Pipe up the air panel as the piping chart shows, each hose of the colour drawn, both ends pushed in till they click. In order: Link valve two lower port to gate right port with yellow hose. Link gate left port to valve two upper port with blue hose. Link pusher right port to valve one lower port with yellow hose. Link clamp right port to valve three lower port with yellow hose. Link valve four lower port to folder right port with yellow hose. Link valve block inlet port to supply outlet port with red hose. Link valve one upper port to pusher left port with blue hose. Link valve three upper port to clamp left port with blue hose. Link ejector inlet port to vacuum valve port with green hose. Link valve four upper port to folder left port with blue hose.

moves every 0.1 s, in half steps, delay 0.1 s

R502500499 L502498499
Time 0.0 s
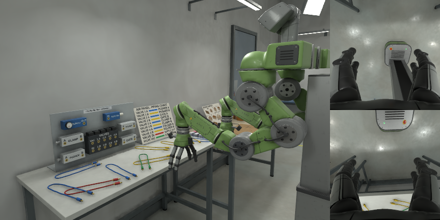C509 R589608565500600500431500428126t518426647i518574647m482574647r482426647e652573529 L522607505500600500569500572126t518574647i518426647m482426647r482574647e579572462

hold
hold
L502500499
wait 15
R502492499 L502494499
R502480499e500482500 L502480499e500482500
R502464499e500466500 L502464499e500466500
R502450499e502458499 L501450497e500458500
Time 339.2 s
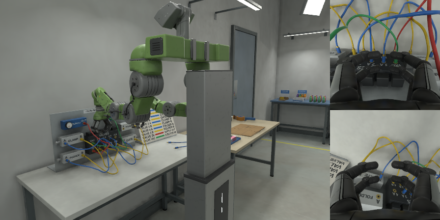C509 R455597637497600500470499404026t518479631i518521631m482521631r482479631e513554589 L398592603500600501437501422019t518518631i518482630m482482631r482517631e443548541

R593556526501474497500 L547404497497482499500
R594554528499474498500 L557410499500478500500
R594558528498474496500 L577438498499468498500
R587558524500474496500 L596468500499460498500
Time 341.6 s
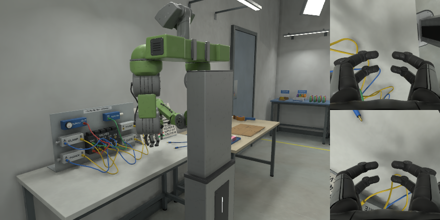C509 R488619648500600500503500400026t518479631i518521631m482521631r482479631e531572585 L478620605500600500549500413026t518521631i518479631m482479631r482521631e481555528

hold
hold
hold
hold
hold
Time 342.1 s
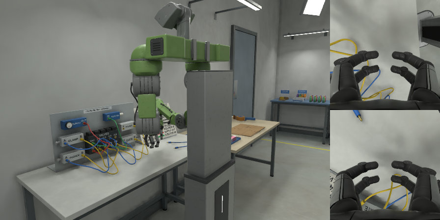C509 R488619648500600500503500400026t518479631i518521631m482521631r482479631e531572585 L478620605500600501548500412026t518521631i518479631m482479631r482521631e481555528

R498498496
hold
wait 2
B500498500
B501492500
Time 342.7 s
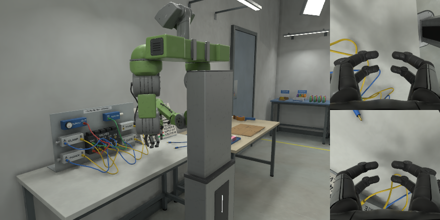C509 R488619647500600500503500400026t518479631i518521631m482521631r482479631e531572585 L478620605500600501548500412026t518521631i518479631m482479631r482521631e481555528

B501484500
B502475501
B503466501
B504459501
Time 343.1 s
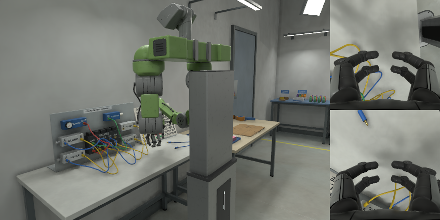C509 R492619653500600500504500400026t518479631i518521631m482521631r482479631e535572590 L482620611501600501549501413026t518521631i518479631m482479631r482521631e485555533

B504453500
B504448501
B505445501
B505443501
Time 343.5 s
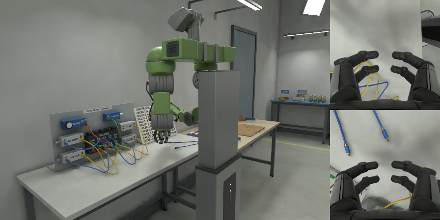C509 R504619671500600500504500400026t518479631i518521631m482521631r482479631e546572606 L494620628500600501549500413026t518521631i518479631m482479631r482521631e496555548

B505441501
B505441501
B505444501
B504447501
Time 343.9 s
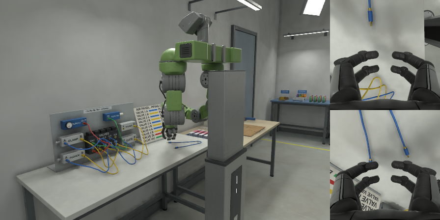C509 R518619691500600500504500400026t518479631i518521631m482521631r482479631e560572627 L508620649500600501549500413026t518521631i518479631m482479631r482521631e510555569

B504451501
B504456501
B503463500
B502471500
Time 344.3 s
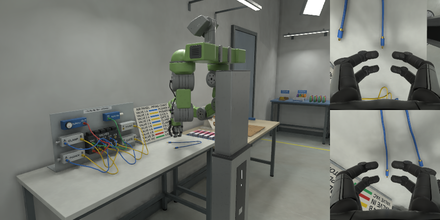C509 R529619708500600500504500400026t518479631i518521631m482521631r482479631e571572644 L520620665500600500549500413026t518521631i518479631m482479631r482521631e522555586

B502480500
L499498494 B501488501
hold
hold
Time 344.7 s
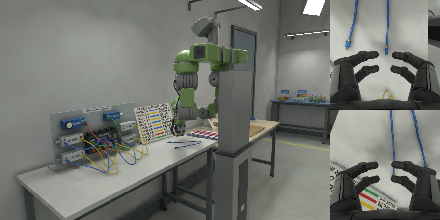C509 R534619714500600499504499400026t518479631i518521631m482521631r482479631e577572652 L524620672500600500549500413026t518521631i518479631m482479631r482521631e528555593

hold
hold
hold
R516500506 L511522504
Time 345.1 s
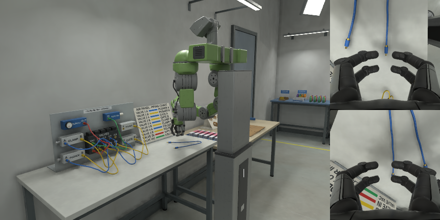C509 R533619713500600500505500400026t518479631i518521631m482521631r482479631e577572652 L523620671500600501549500413026t518521631i518479631m482479631r482521631e528555594

R526500507500502500500 L515544504
R522500505 L517552503
R513500498 L516546501500502500500
L511530499
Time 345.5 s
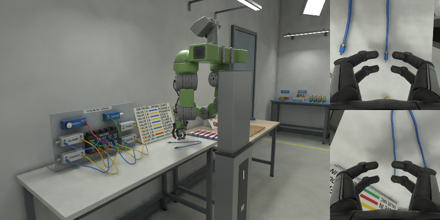C509 R537619715500600500504500400026t518479631i518521631m482521631r482479631e578573651 L527630672500600500549500413026t518521631i518479631m482479631r482521631e529558596

R501498497
hold
hold
L498512496t500498500m500501500r500499500
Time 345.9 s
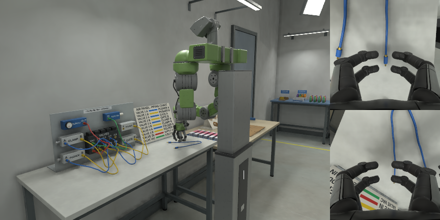C509 R537619715500600500504500400026t518479631i518521631m482521631r482479631e578573651 L527632673500600500548500413026t518521631i518479631m482479631r482521631e529559596

L497526495t500496499i500504499m500504498r500496498
L498540492t500498500i500502500m500502500r500498500
L497546493t500497499i500504499m500504498r500496499
L497542495t500501500i500500501m500499500r500500501
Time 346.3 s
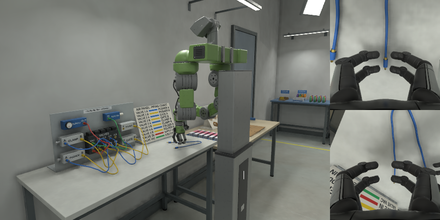C509 R537619715500600500504500400026t518479631i518521631m482521631r482479631e578573651 L527640672500600500549500413021t518518630i518482630m482482630r482519630e529562596

L500532496m500499500
L501520497
L501512497i500499500r500501500
hold
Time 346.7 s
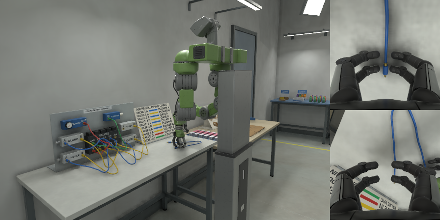C509 R537619715500600500504500400026t518479631i518521631m482521631r482479631e578573651 L527645672500600500549500413022t518519630i518482631m482481630r482518631e529563597

hold
Lt500497500i500503500m500502500r500497500
L501500497t500495500i500505500m500505500r500495500
Li500505500
Lt500496500i500505500m500505500r500495500
